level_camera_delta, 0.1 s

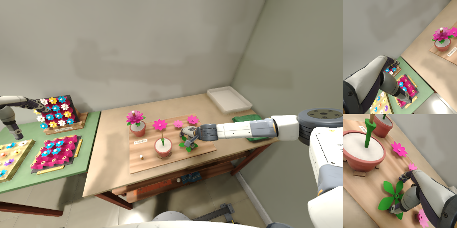R 93 601 370, 0 100 0, -55 0 84, 87, tips 15 -4 124, 24 97 125, 6 98 125, -10 40 66, -22 39 59. L -483 305 264, 0 100 0, 2 0 -100, 96, tips 15 12 123, 21 -106 124, 4 -106 125, -13 -107 122, -28 -104 102. Base. Head -1 45. Camera 639, 0 71 71, 100 0 0

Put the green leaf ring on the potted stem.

R500501499t500500500i500500500m500500500r500500500l500500500 L500500500 B500500500 E501500
